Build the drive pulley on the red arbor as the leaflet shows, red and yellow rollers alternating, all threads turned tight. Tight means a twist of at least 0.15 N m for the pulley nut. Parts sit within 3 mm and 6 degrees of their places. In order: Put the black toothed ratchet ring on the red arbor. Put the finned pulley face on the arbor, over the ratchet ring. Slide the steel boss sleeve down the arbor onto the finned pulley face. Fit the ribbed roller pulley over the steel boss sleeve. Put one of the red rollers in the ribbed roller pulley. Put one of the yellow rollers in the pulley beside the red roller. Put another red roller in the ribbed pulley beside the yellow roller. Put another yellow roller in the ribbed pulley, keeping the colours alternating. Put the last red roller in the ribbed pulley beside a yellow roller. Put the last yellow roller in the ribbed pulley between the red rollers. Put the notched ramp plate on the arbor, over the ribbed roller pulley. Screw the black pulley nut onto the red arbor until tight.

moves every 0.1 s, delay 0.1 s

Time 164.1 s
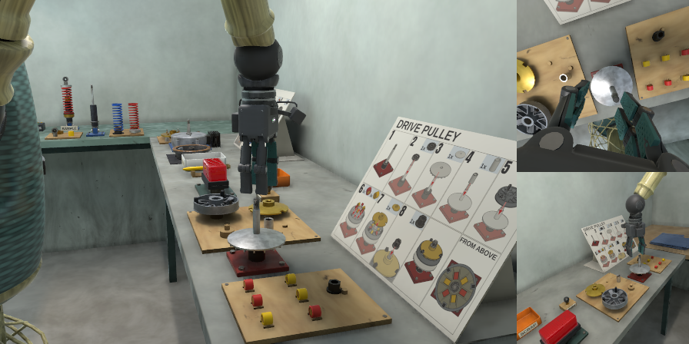C513 R505553473500600500472501404039e475409395

R507514538500498500500e518512537
R507526537500498500500e522516540
R507532532501498500500
R505532528501498500500
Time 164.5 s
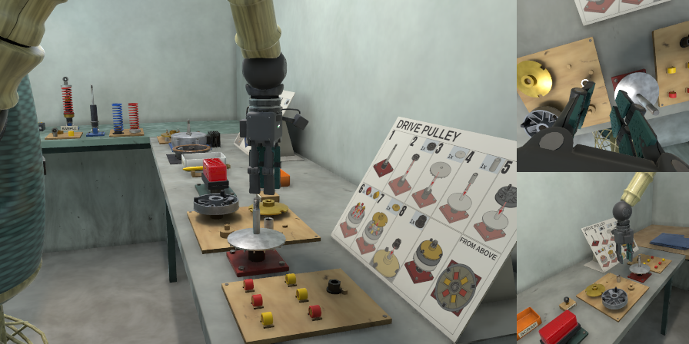C513 R508563489500600500475500403038e484416413

R504528522
R503520515
R501512508
R501506504
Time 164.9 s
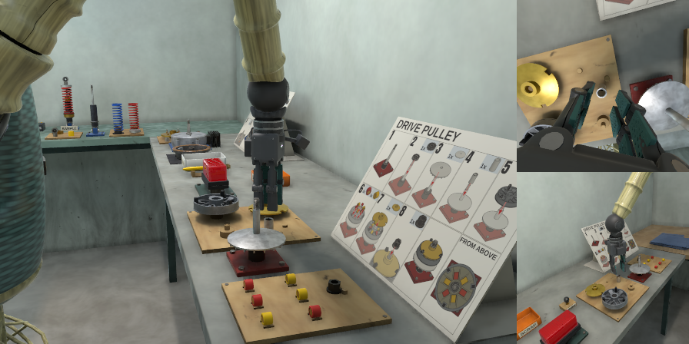C513 R509572496500600500476500403038e487421424

hold
R500500500
hold
hold
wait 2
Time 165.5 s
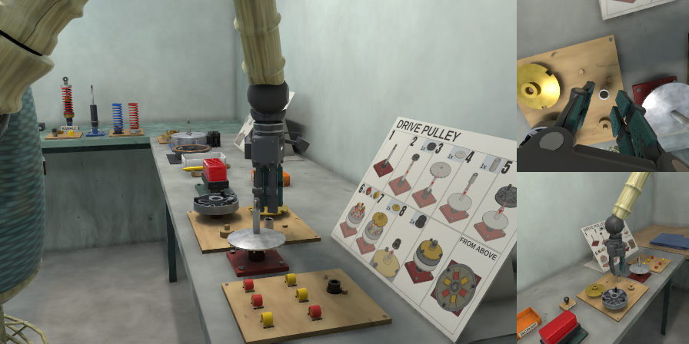C513 R509573497500600500476500403038e488421425

R500502500
R500505499
R500508499
R500511499e505505504
R500513499e506507506
